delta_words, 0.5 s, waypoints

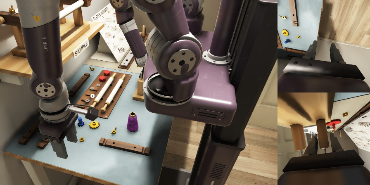R 83 620 1062, 25 50 83, -96 1 28, 43. L -193 501 385, 0 100 0, -26 0 -97, 45. Base. Camera 700, 1 63 78, 100 -1 0

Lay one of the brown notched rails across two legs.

R left 4 up 10 near 14 tipnear 1 tipleft 1 close 1 L near 1 tipaway 0 B500500500
